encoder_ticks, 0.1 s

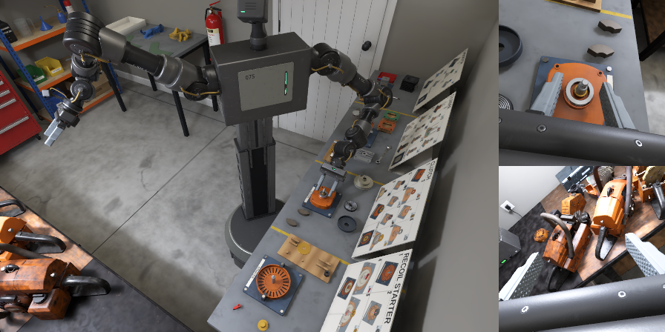R joints -16 136 -117 118 71 -26 -20, 105 -813 468, 42 -75 -51, -91 -33 -26, 110. L joints 1 55 -51 121 -12 -22 -143, 353 190 69, 46 -62 -63, -80 -60 0, 50. Torso joints 922. Base. Camera 1098 -299 1100, -69 15 -71, 27 96 -6
1861,3591,716,3389,2861,1750,1823,110,2054,2676,1465,3423,1913,1799,417,50,922,0,0,2048

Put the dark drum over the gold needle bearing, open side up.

1861,3590,716,3388,2861,1750,1823,110,2076,2711,1476,3499,1884,1750,474,90,923,0,0,2048
